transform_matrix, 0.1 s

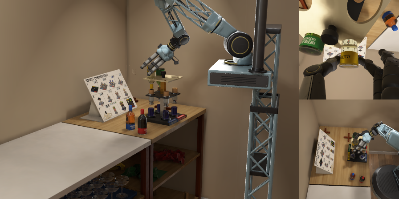R 614 -295 340, 67 -6 -74, 10 99 2, 46, tips 0 -36 175, 30 95 176, 0 34 177, -30 95 176. Base. Camera -183 2366 827, 28 -93 -24, -96 -29 1
matrix: -0.734 0.103 0.671 0.614 0.089 0.994 -0.055 -0.295 -0.673 0.019 -0.740 0.340; gripper: 0.046; thumb: 0.000 -0.036 0.175; index: 0.030 0.095 0.176; middle: 0.000 0.034 0.177; ring: -0.030 0.095 0.176
base: 0.000 0.000 0.000

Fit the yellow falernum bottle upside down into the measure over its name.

matrix: -0.734 0.103 0.671 0.614 0.089 0.994 -0.055 -0.295 -0.673 0.019 -0.740 0.333; gripper: 0.032; thumb: 0.000 -0.003 0.163; middle: 0.000 -0.015 0.156
